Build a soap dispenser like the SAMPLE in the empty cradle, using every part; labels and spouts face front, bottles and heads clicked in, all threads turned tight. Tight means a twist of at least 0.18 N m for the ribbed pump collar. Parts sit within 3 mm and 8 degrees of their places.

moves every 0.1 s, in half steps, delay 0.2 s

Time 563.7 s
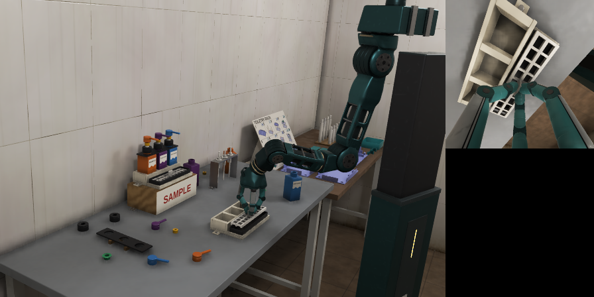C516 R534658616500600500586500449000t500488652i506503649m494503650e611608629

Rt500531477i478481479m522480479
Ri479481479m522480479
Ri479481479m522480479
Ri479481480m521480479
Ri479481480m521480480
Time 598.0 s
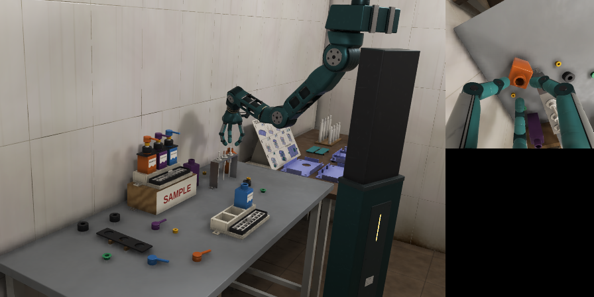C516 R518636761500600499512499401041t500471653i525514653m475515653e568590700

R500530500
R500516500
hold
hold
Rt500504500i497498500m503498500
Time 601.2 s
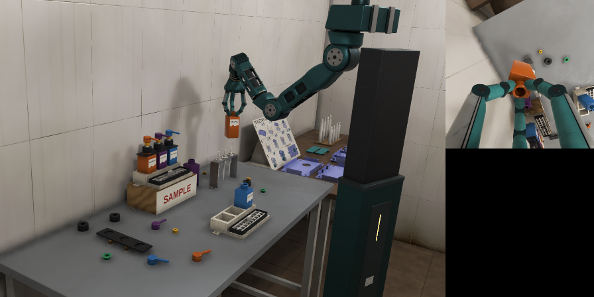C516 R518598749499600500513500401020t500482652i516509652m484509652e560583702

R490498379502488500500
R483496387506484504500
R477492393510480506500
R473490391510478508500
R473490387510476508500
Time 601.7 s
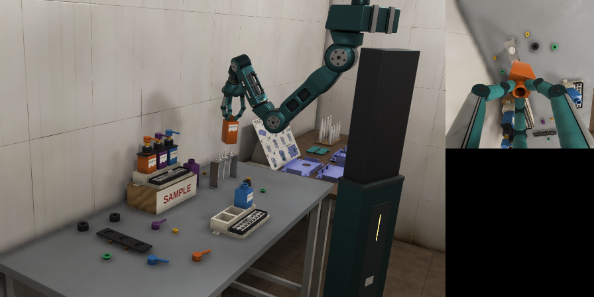C516 R515597718497600505525505403020t500482652i516509652m484509652e559591684

R474492383508476506500
R476494381506474506500
R478494379504474506500
R482496375502474504500
R486502369500474502500
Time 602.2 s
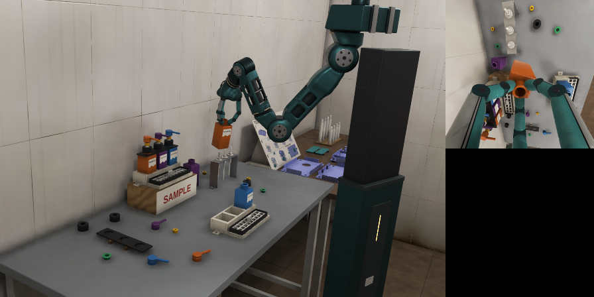C516 R507594687488599511545516412020t500482652i516509652m484509652e559595665

R491514365496474500500
R501536366492478496500
R512558370490482490500
R522572377491484486500
R528578381491488484500
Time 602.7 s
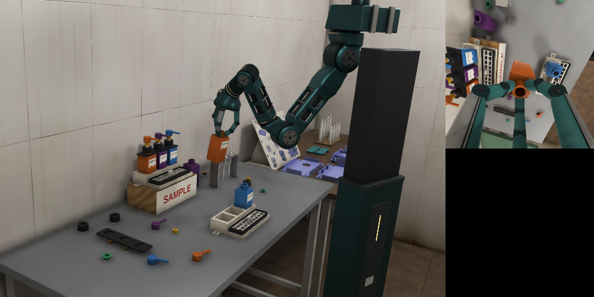C516 R505599651487599506563513424020t500482652i516509652m484509652e563596648

R528578387493490484500
R523576393495490488500
R513572403496490492500
R504566414498490498500
R499552444
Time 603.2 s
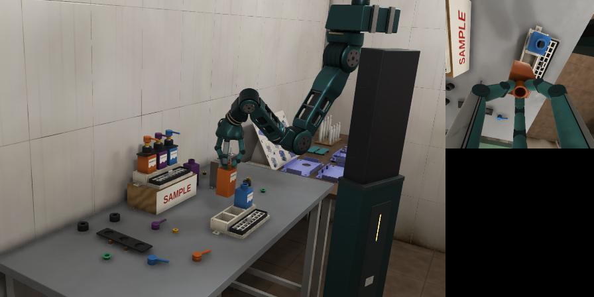C516 R512620621500600501572501431020t500482652i516509652m484509652e571598639

R497536472498496500500
R498518492498498500500
hold
hold
hold
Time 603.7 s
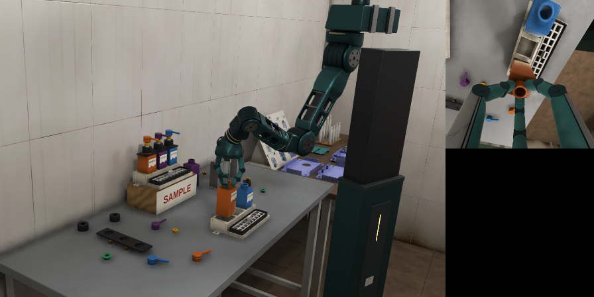C516 R512631610500600500575500434020t500482652i516509652m484509652e573598635

R498502500500506500500
R496504502500510500500
R496508502
R498516502
R500522500
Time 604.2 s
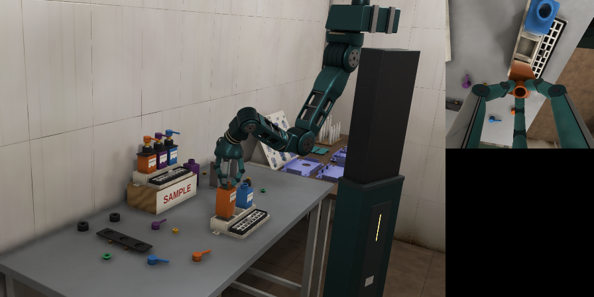C516 R511631610500600500572500431020t500482652i516509652m484509652e573598635

R502522500
R502514500
hold
hold
hold
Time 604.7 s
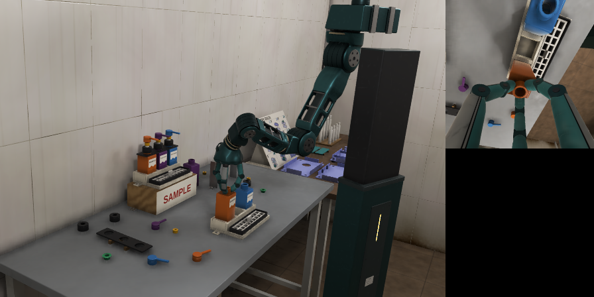C516 R511636610500600500572500431020t500482652i516509652m484509652e574599636

R500518500
R500536500
R502538502
R502528502
R500524500
R502526500
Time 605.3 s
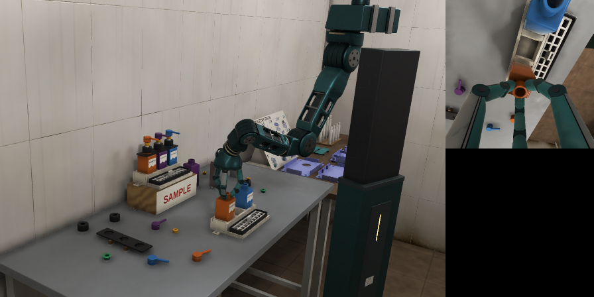C516 R511642610500600500572500431020t500482652i516509652m484509652e575599637

R502526500t500528483i465480473m535480472
R500522500
R498514500
R498504500
R498498500
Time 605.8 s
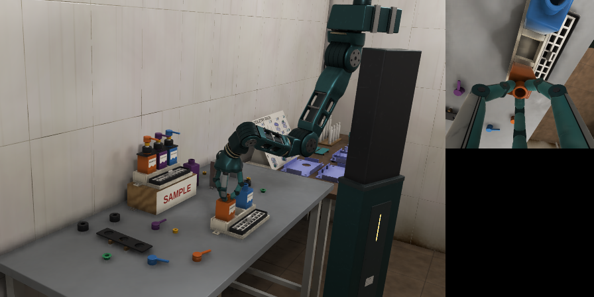C516 R512643610499600499572500431020t500483652i516509652m484509652e575600637

R498492500
R500492500
Rt500529482i465480471
hold
hold
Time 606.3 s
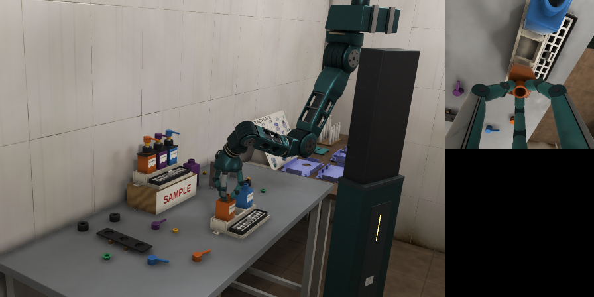C516 R512642610500600500572500431020t500482652i516509652m484509652e575600637

Rt500515492i480488488m520489488
Rt500499500i499500500m501500500
Ri501500500m499500500
Rt500499500i501501500m499501500
Rt500499499i501500499m499501499
Rt500498499i501500499m498501499
Rt500493500i505503499m495503500
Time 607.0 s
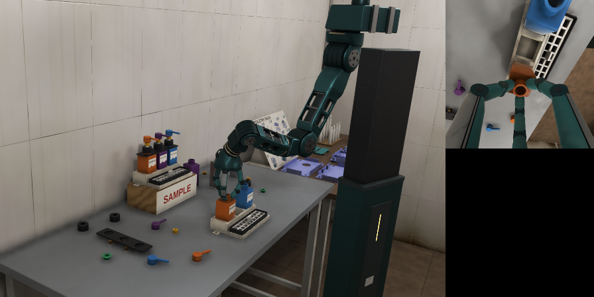C516 R511641610500600500572500431026t500480652i519511653m482511653e575600637

Ri505503499
Ri504502500
hold
hold
hold
R498486506500502500500
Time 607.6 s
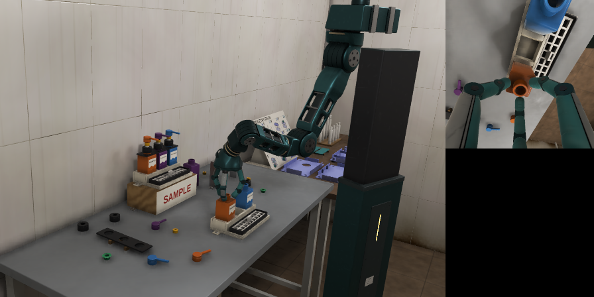C516 R511641610500600500572500431038t500473652i524514652m477513652e575599637

R493468516500506500500
R484448543500518500500
R475438571500528500500t500498500i501501500m498501500
R468434591500536500500
R461434602500538500500
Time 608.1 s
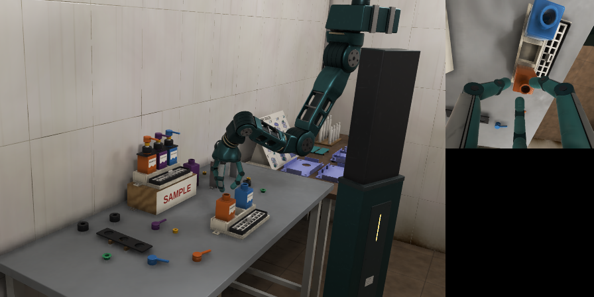C516 R509633617500600500566500425038t500473652i524514652m477513652e573599637

R449432608502538504500
R437430611504534510500
R432430613505532512500
R436430617505532512500
R442430619506532510500
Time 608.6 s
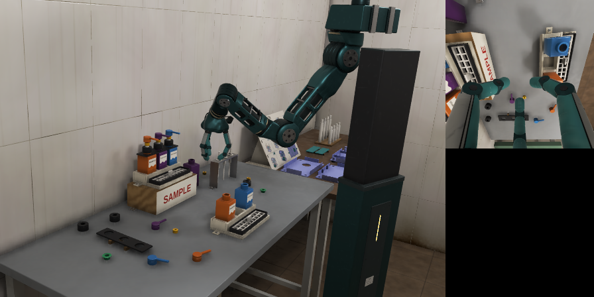C516 R496615645495600501537503407041t500471652i525515652m475514653e560593644

R448436622506534508500
R456456620502536504500
R464478618498540500500
R474504613494544496500
R481522607490546494500
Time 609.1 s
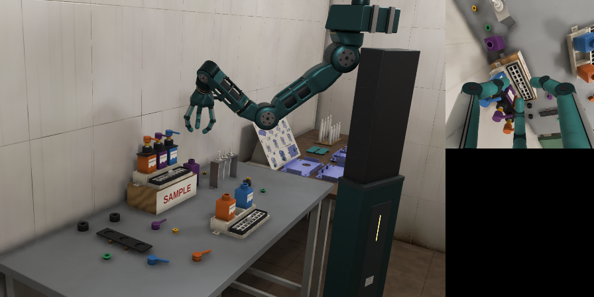C516 R481600677490599506506507400042t500471652i525515652m475515653e544581657

R487532601490546490500
R489530594490544490500
R490522576494534494500
R487514553500520498500
R491508526502508500500
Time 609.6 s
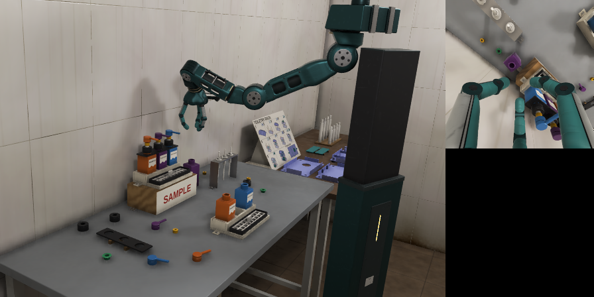C516 R477606704500600500465500406042t500471652i525515652m475515653e535567674

hold
hold
hold
hold
R500508502e500510500
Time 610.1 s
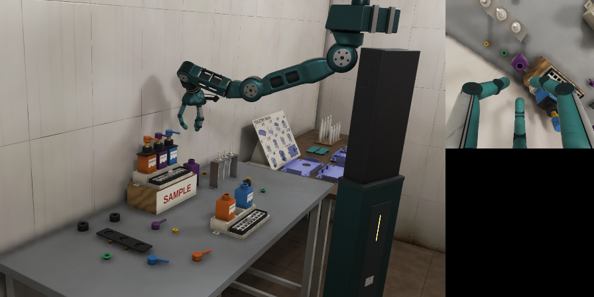C516 R476607709500600500460500408042t500471652i525515652m475515653e532560679

R500524500e500524500
R502540500e500538500
R500550500e502542500
R500550500e500542500
R500542500e500540500
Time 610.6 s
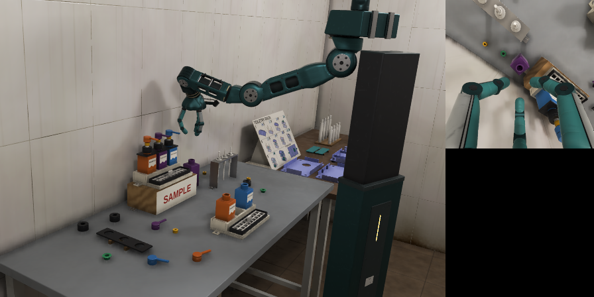C516 R476614709500600500460500408042t500471652i525515652m475515653e532565679

R500536500e500538500
R500536500e500538500
R500536500e500538500
R500538500e500538500
R500534500e500538500
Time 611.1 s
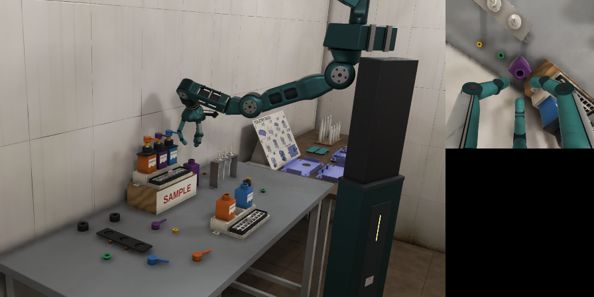C516 R476625709500600500460500408042t500471652i525515652m475515653e533576679

R500522500e498532502
hold
hold
hold
hold
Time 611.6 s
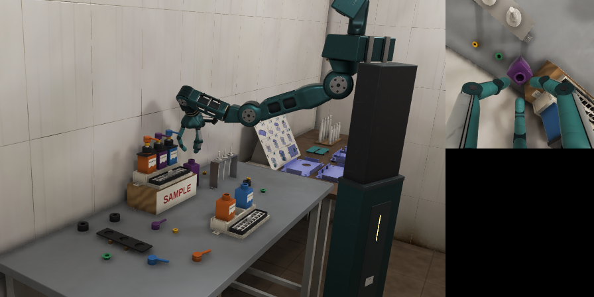C516 R476631709500600500460500408042t500471652i525515652m475515653e532584679

hold
R500510500
R502520500
R502524500
R500522500
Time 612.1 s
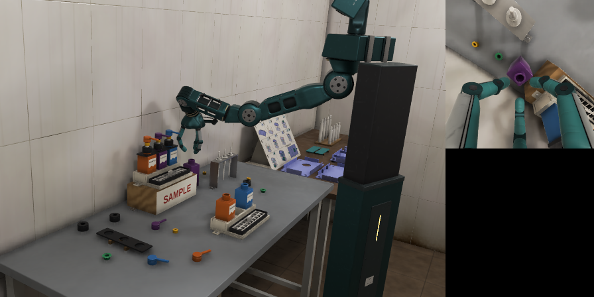C516 R476632709500600500460500408042t500471652i525515652m475515653e532584679

R500514500
hold
hold
hold
R500518500500498500500
R500536500500494500500
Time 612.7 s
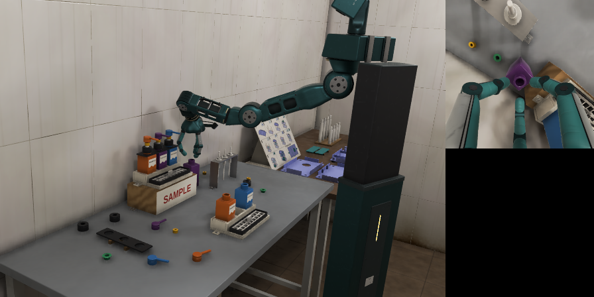C516 R476636709500600500460500408042t500471652i525515652m475515653e533585678

R500540500
R500532498
R500516500
hold
hold
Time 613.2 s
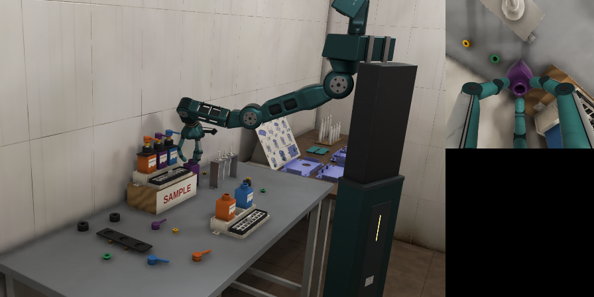C516 R476643709500600500462500407042t500471652i525515652m475515653e534587678

R500500500t500502500i498499500m503499500
Rt500504500i496498500m504497500
hold
Rt500504500i496498500m505497500
Rt500504500i496498500m505497500
Rt500504500i496498500
